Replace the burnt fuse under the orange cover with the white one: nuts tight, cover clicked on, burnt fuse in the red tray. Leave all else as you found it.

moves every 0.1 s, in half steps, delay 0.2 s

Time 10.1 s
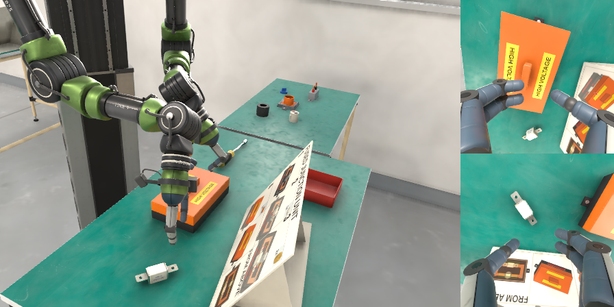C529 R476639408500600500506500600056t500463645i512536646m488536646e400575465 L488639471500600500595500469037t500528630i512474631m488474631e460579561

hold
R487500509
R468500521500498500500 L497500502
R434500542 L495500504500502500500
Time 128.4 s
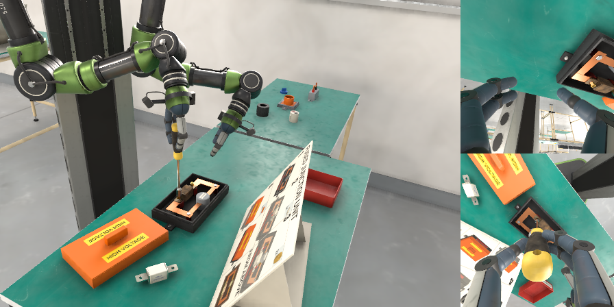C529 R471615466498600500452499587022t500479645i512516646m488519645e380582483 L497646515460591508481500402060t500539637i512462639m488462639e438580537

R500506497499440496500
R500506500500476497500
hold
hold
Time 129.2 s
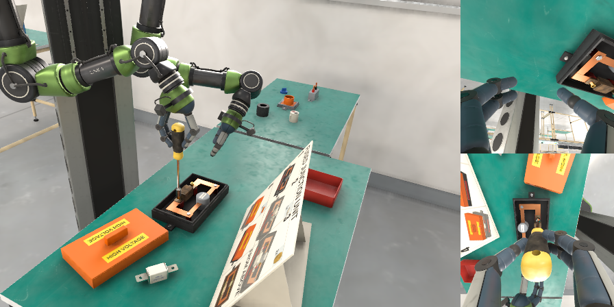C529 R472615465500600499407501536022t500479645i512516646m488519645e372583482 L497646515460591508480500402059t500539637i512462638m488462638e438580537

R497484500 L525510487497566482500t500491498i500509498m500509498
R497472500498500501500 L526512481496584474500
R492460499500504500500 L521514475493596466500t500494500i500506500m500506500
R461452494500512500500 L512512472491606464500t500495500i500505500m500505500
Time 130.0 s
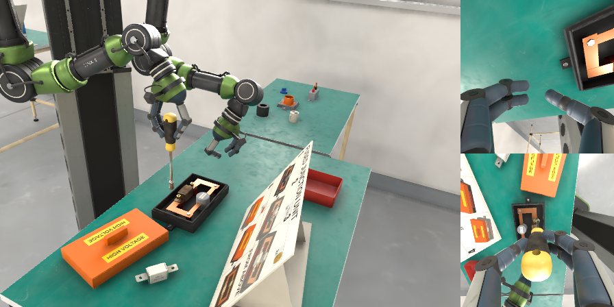C529 R464606463500600498409501542022t500479645i512516646m488519645e370583482 L504650509502597522413512452021t500519628i512481630m488481630e442581543

R340498463503544500500 L478504476502634482500t500501501
R353500468501538502500 L478504476505638486500i500499501m500499501
R374498473501532502500 L478504479510638493500
R407498481500522503500 L479502481515636497500
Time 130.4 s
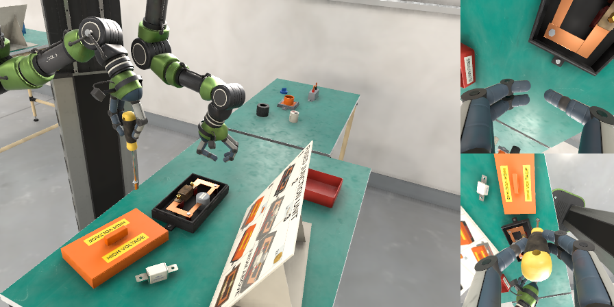C529 R439605457501600500422501563022t500479645i512516646m488519645e350582486 L501651504528596510406525524019t500519629i512482631m488482631e441579552

R438498486 L480502480520634500500
R467500492498506501500 L480500480525630507500
R485500496 L480502480530624511500
L480500480532616514500
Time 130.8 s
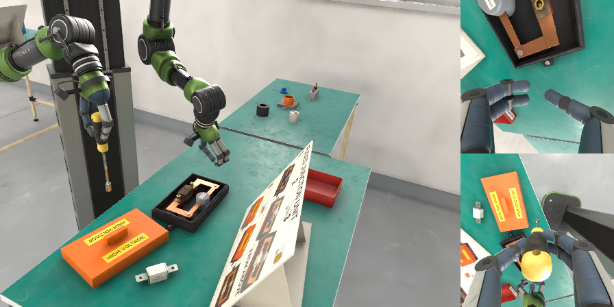C529 R424605454500600500430500572022t500479645i512516646m488519645e336579492 L498651500531595493451522585020t500519629i512482631m488482631e444578560

L480500480533612515500
Rt500527488i500479491m500477490 L480500480527614513500
L479500481517618510500
L477502482510620507500
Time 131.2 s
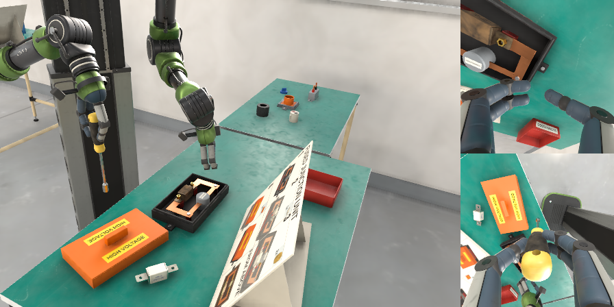C529 R423605454500600500431500572022t500479645i512516646m488519645e334578493 L495652497519598494515503599020t500519629i512482631m488482631e450579561

L475500483507622507500
L477502482507622507500
L476502480508624504500
L476502478508624504500
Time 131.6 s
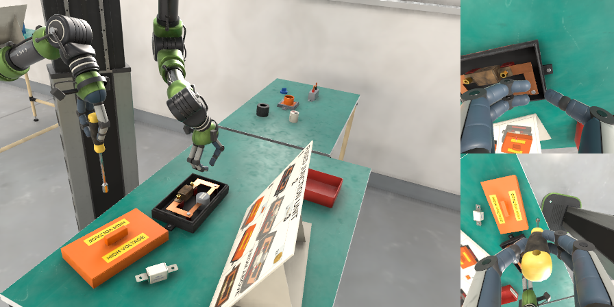C529 R423605454500600500431500572022t500479645i512516646m488519645e334578493 L491652493508599491574500567020t500519629i512482631m488482631e452577567

L475504476508622501500
L474504474507622500500
L472506476506618498500
L472508476506610498500
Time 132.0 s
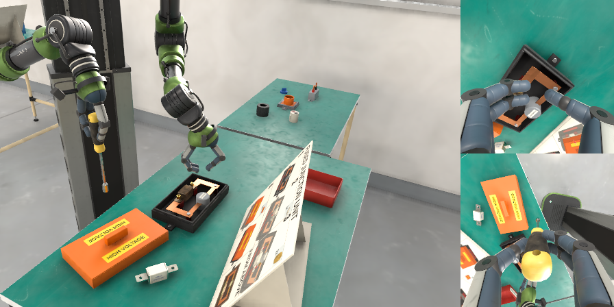C529 R423605454500600500431500572022t500479645i512516646m488519645e334578493 L487653489500600494600500502020t500519629i512482631m488482631e453575573

L474512477505598496500
L479516481503582498500
L484518485503564498500
L490518490502542499500
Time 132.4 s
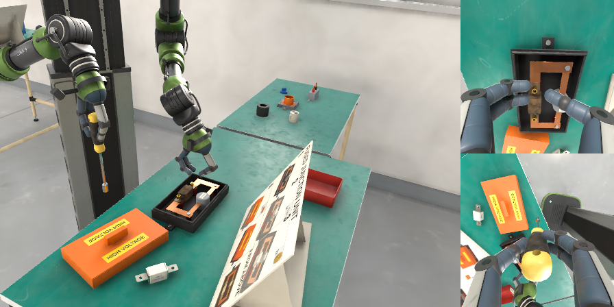C529 R423605454500600500431500572022t500479645i512516646m488519645e334578493 L483654486499600499583500444020t500519629i512482631m488482631e453573577

L494516495500524500500
L497512500
hold
hold
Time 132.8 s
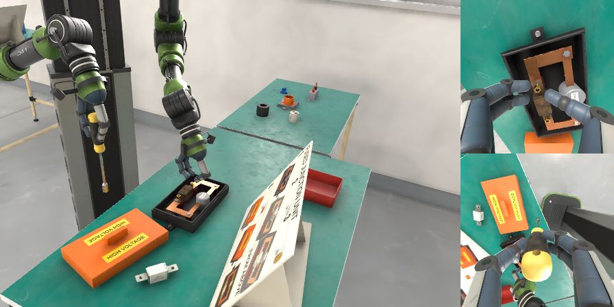C529 R423605454500600500431500572022t500479645i512516646m488519645e334578493 L481657484500600501567500425020t500519629i512482631m488482631e452573576

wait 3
L500500500
R502500499 L501502502
hold
hold
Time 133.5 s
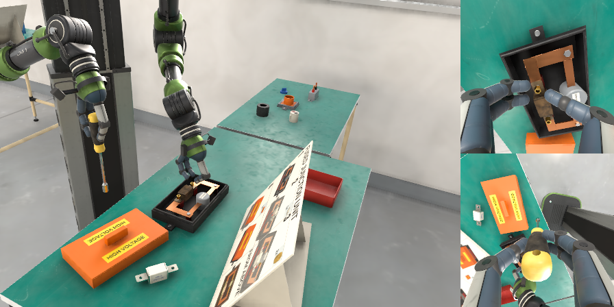C529 R423605454500600500431500572022t500479645i512516646m488519645e334578493 L481658484500600500566500425020t500519629i512482631m488482631e452573576

hold
hold
L502510499
L502518499
L502524496
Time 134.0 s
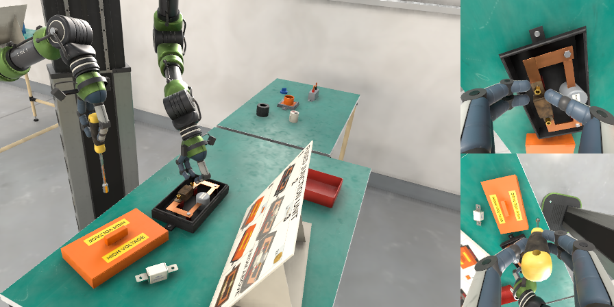C529 R423605453500600500431500572022t500479645i512516646m488519645e335578493 L481658484500600500566500425020t500519629i512482631m488482631e452573576

L502522499
L500516500
hold
hold
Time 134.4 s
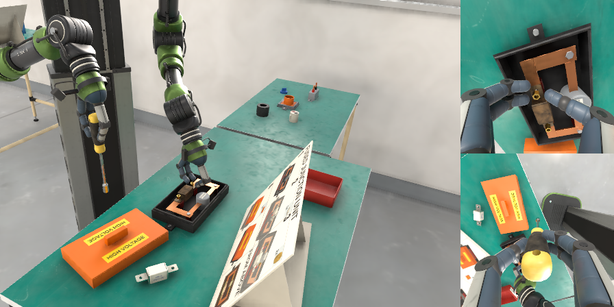C529 R423605453500600500431500572022t500479645i512516646m488519645e335578493 L481662484500600500566500425020t500519629i512482631m488482631e452574575

Lt500496500i500504500m500504500
Lt500495500i500505500m500505500
Lt500495500i500505500m500505500
Lt500495500i500505500m500505500
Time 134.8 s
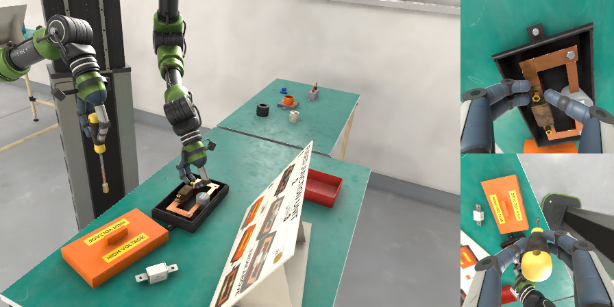C529 R423605453500600500431500572022t500479645i512516646m488519645e335578493 L481662484500600500566500425016t500517629i512484631m488484631e452574575

Lt500495500i500505500m500505500
Lt500495500i500505500m500505500
Lt500497500i500505500m500502500
Lt500501500i500505500m500500499
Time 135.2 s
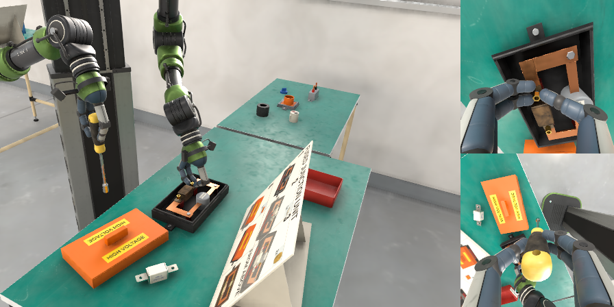C529 R423605453500600500431500572022t500479645i512516646m488519645e335578493 L481662484500600500566500425005t500511630i512490631m488489631e452574575

Lt500498498i500500499m500502498
Lt500496497i500501498m500504497
Lm500504499
L500496500m500504499
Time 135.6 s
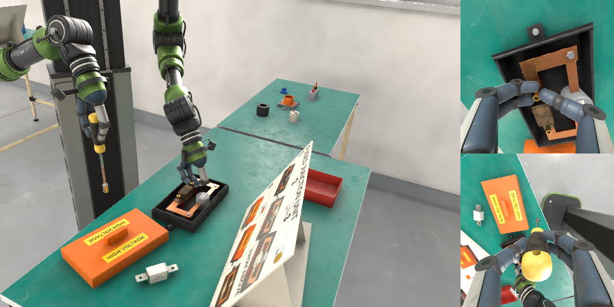C529 R423605453500600500431500572022t500479645i512516646m488519645e335578493 L481662484500600500566500425002t500511629i512494630m488489631e452574575

L500490500t500497499
L498486501m500504498
L498482501t500498499
L498484501
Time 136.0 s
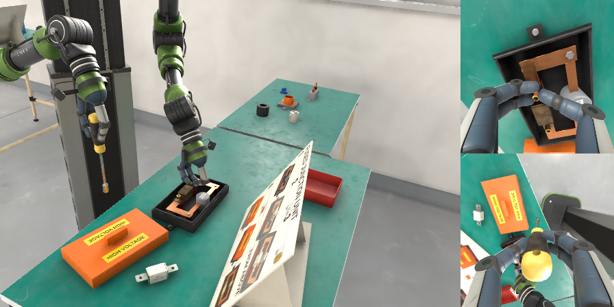C529 R423605453500600500431500572022t500479645i512516646m488519645e335578493 L481662484500600500566500425001t500509629i512494629m488489631e452574575

L500486500
hold
hold
hold
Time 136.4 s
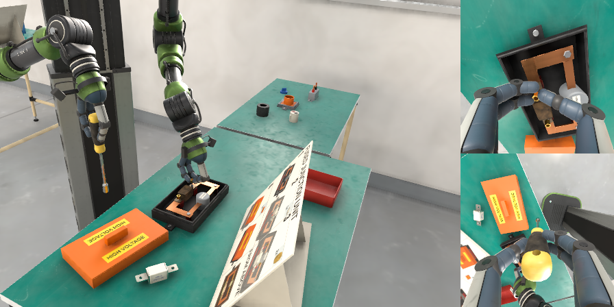C529 R423605454500600500431500572022t500479645i512516646m488519645e335578493 L481659484500600500566500425001t500509629i512494629m488489631e452573576

hold
L496488501
L486476501
L456468500
L423470499
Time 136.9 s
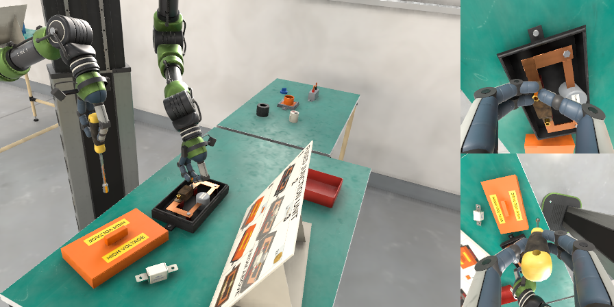C529 R423605453500600500431500572022t500479645i512516646m488519645e335578493 L481658484500600500566500425001t500509629i512494629m488489631e452573576

L397478498
L384492497
L387510498
R500500500 L399528497500500500500
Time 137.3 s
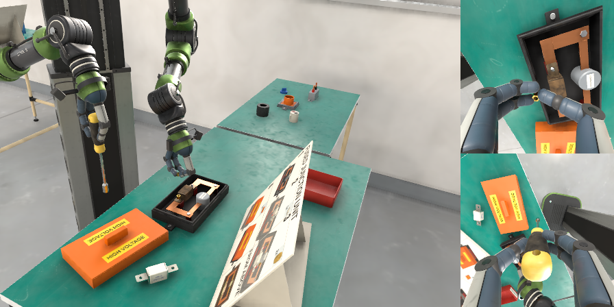C529 R423605454500600500431500572022t500479645i512516646m488519645e335578493 L469654483500600500566500425001t500509629i512494629m488489631e463572579

L424548498
L450562499
L476566500
L488562501
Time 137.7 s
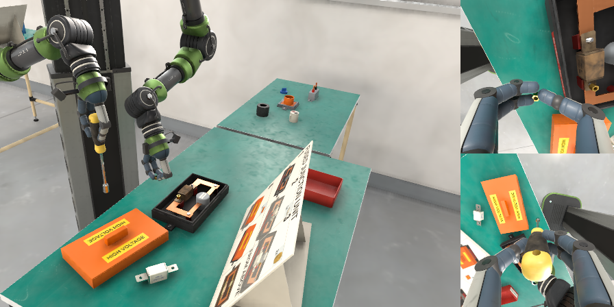C529 R423605453500600500431500572022t500479645i512516646m488519645e334578493 L453659483501600500566499425001t500509629i512494629m488489631e478575570

Rm500477491 L497552502t500498500m500505497
L498542501
L500530500
L500520500t500498499m500504498
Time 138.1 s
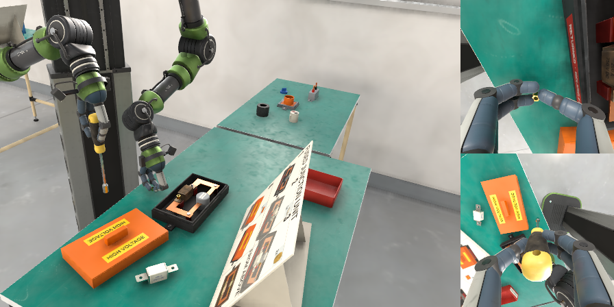C529 R423605454500600500431500572022t500479645i512516646m488520645e334578493 L451669483500600500566500425001t500510629i512494629m488490631e478577565

L500510500t500499499m500501499
Lt500501500i500499500m500499500
Lt500503500i500498500m500498500
Lt500504501i500496500m500497500
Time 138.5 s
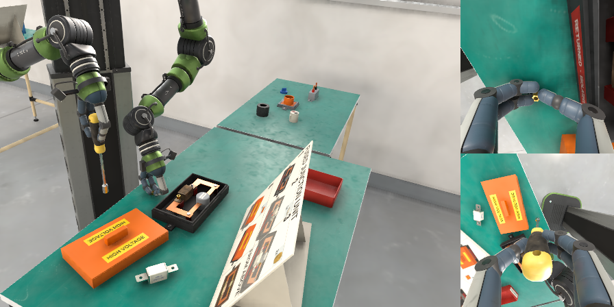C529 R423605453500600500431500572022t500479645i512516646m488520645e334578493 L451672483500600500566500425001t500509629i512494629m488489631e477577563

Lt500506501i500495500m500496500
Lt500510501i500491501m500492500
Lt500511501i500492501m500492500
Lt500510502i500494501m500493500
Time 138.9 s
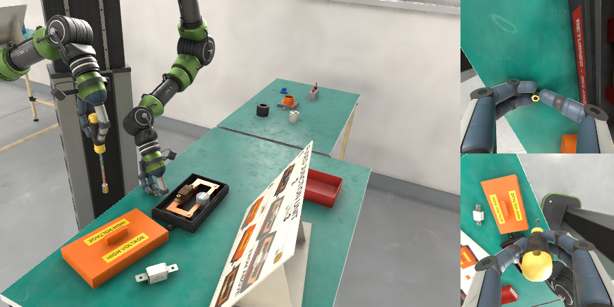C529 R423605454500600500431500572022t500479645i512516646m488520645e334578493 L451672483500600500566500425007t500512628i512490629m488486630e477577563

Lt500508502m500495500
Lm500499500
Lt500502501
Lt500498500i500502499m500503499
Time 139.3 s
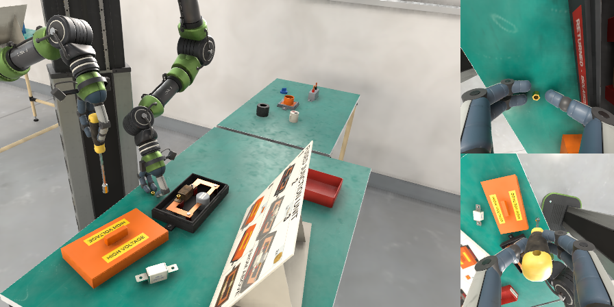C529 R423605454500600500431500572022t500479645i512516646m488520645e334578493 L451672483500600500566500425022t500520628i512483630m488478630e477577563

Lt500497499m500503499
hold
Lt500498500i500501500
Lm500501500
L500492503m500501500
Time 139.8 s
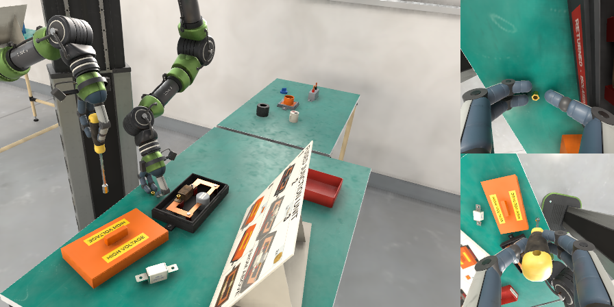C529 R423605453500600500431500572022t500479645i512516646m488520645e334578493 L451672483500600500566500425019t500519627i512484629m488481630e477577563

L500478503t500499500m500501500
L500448500500490500500t500501502i500497501m500501501
L502412496500470500500
L520398480500446500500m500500501
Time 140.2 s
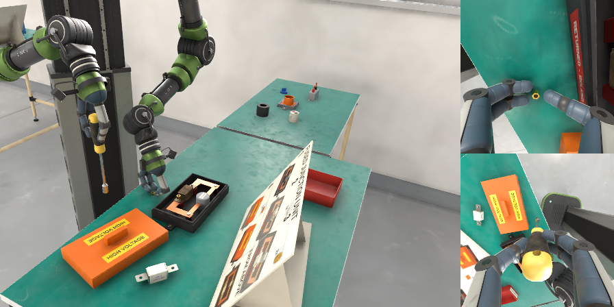C529 R423605453500600500431500572022t500479645i512516646m488520645e334578493 L451670483500600500566500425017t500518628i512485630m488482630e477577564

L550406454500426500500
L574436432500416500500
L587466420502416499500
L585496423502428499500
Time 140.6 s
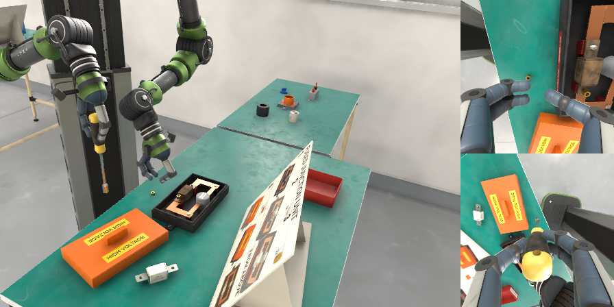C529 R423605454500600500431500572022t500479645i512516646m488520645e334578493 L456655479500600500586500448020t500519630i512482630m488482631e476577565

L574518434500446497500
L553528454500464497500
L531530475500478497500
L513522491
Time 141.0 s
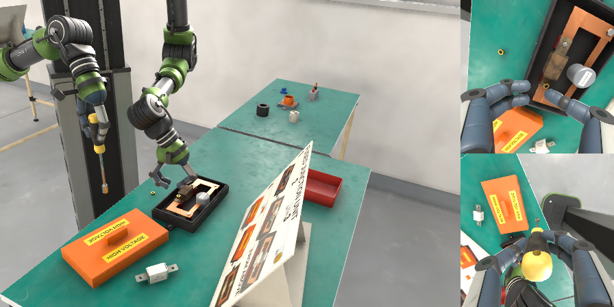C529 R423605453500600500431500572022t500479645i512516646m488520645e334578493 L469654467499600500599501485020t500519630i512482630m488482631e464581555

L504514499
hold
hold
hold
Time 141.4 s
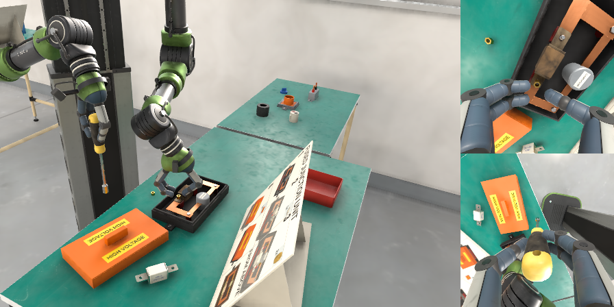C529 R423605453500600500431500572022t500479645i512516646m488520645e334578493 L472658464500600501600500491020t500519630i512482630m488482631e462582549

L500510500498494501500
L501520502498488501500
L501526502
L500524503
L498516501
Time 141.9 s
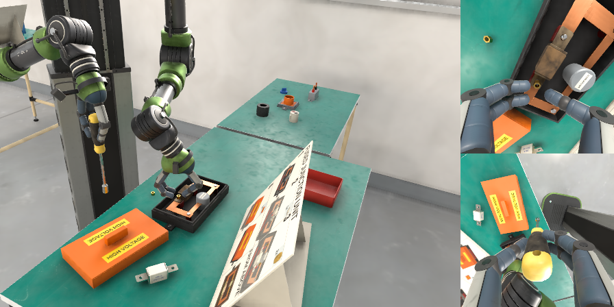C529 R423605453500600500431500572022t500479645i512516646m488520645e334578493 L472659464500600500600500494020t500519630i512482630m488482631e462582549

hold
hold
Lt500495500i500504500m500504500
Li500505500m500505500
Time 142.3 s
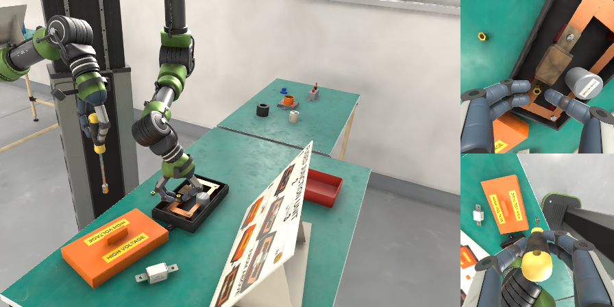C529 R423605453500600500431500572022t500479645i512516646m488520645e334578493 L472663464500600500600500497020t500519630i512482630m488482631e462582548

Lt500495500m500505500
Lt500495500i500505500m500505500
Lt500495500i500505500m500505500
Lt500495500i500505500m500505500
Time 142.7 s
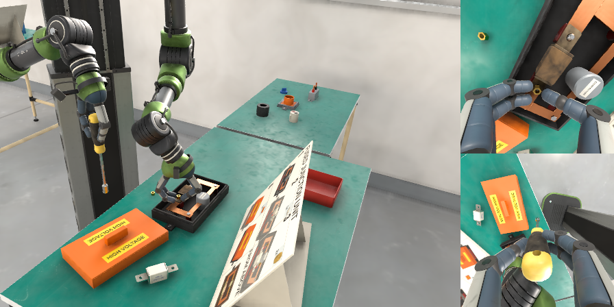C529 R423605453500600500431500572022t500479645i512516646m488520645e334578493 L472663464500600500600500497011t500514630i512486630m488486631e462582547

Lt500499500i500500501m500505500
Li500499500m500505500
Lt500498498i500502498m500500499
Lt500495497i500504497m500500498
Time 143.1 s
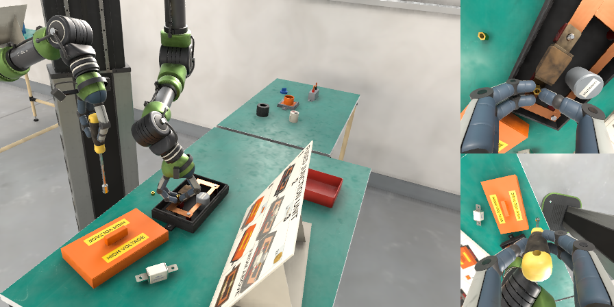C529 R423605453500600500431500572022t500479645i512516646m488520645e334578493 L472663464500600500600500497003t500510630i512489631m488492631e462582547

Li500504498
L500496503
L498490501
L498484501t500497499
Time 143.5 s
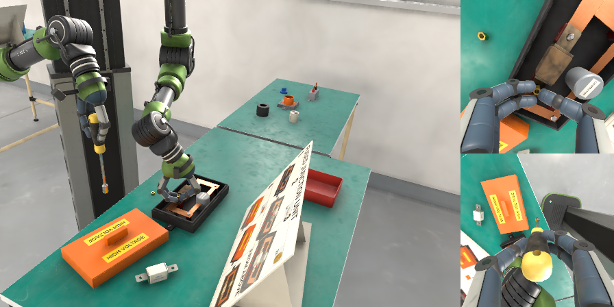C529 R423605453500600500431500572022t500479645i512516646m488520645e334578493 L472663464500600500600500497001t500509629i512489630m488493629e462582547

L498482501
L500484503
L500488503
L501492502
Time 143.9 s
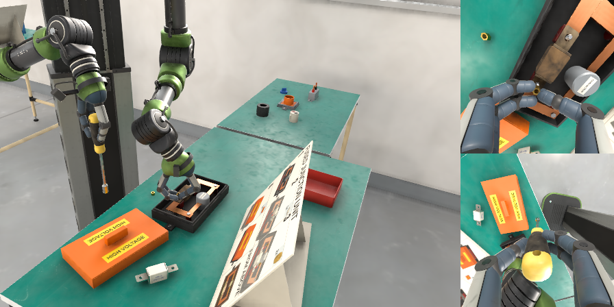C529 R423605453500600500431500572022t500479645i512516646m488520645e334578493 L472661464500600500600500497001t500509629i512489631m488493629e462582548

hold
hold
hold
L496486505
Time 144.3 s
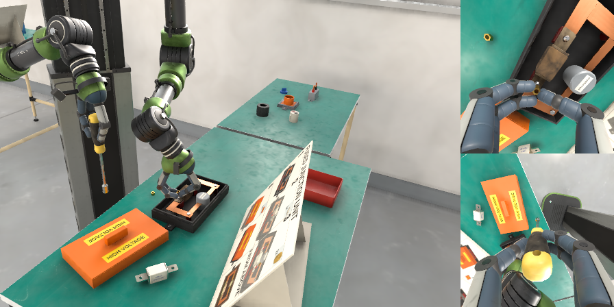C529 R423605453500600500431500572022t500479645i512516646m488520645e334578493 L472659464500600500600500497001t500509629i512489631m488493629e462582548

L493474515
L479468542
L462470574500502500500
L449478601500504500500
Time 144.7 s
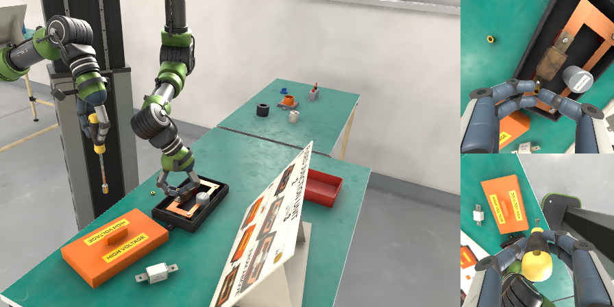C529 R423605453500600500431500572022t500479645i512516646m488520645e334578493 L471657466500600500600500497001t500509629i512489631m488493629e463582549

L443490613500504500500
L445508611500504500500
L451526600500504500500
L462546574501504502500
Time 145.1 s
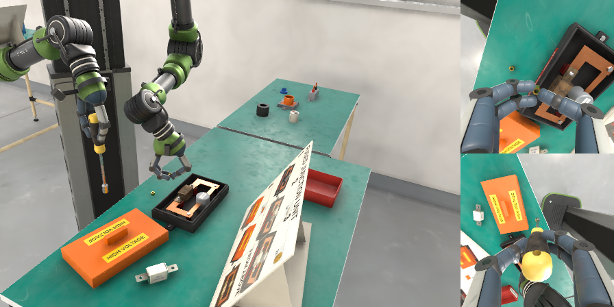C529 R423605454500600500431500572022t500479645i512516646m488520645e334578493 L463654481501600499600499495001t500509629i512489631m488493629e468579561

L475562548501504502500
L486568525
L494564512
L498554504
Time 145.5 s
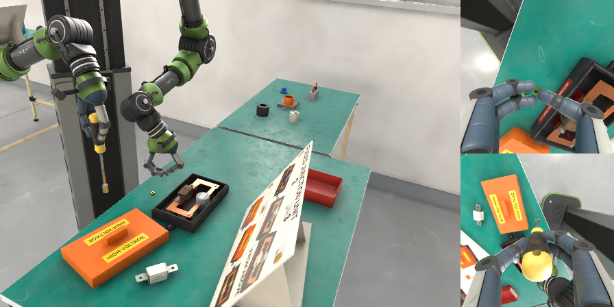C529 R423605454500600500431500572022t500479645i512516646m488520645e334578493 L457661493501600499600499492001t500509629i512489631m488493629e478576566

L498544501
L498532501
L498520501t500499499
L500510500i500501500
